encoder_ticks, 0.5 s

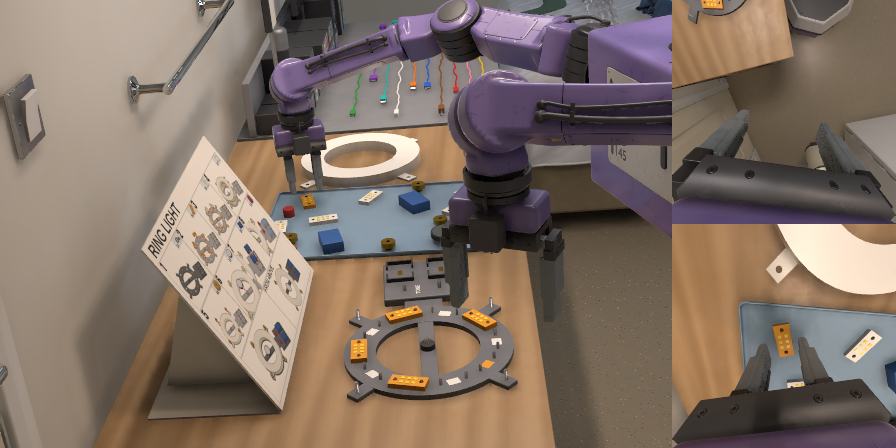R joints 104 68 49 49 -42 -87 -83, 483 -666 45, 0 0 -100, -99 10 0, 40. L joints 152 57 40 102 84 111 -139, 472 328 281, 0 0 -100, -72 69 0, 94. Torso joints 650. Base. Camera 855 1316 868, -19 -89 -41, -96 26 -12
3233,2825,2611,2604,1575,1056,1101,40,3780,2692,2501,3204,3006,3306,469,94,650,0,0,2048

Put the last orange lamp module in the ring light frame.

3178,2806,2607,2576,1596,1105,1063,40,3781,2692,2500,3204,3006,3307,469,94,650,0,0,2048
